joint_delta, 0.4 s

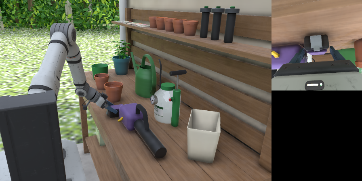R joints 27 46 109 -91 45 -33, 502 -398 47, -4 -77 -64, 100 -6 0, 90. Torso joints 591. Camera -747 -55 637, 87 -34 -35, -37 -93 0

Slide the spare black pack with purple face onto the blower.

R518536480465494525500
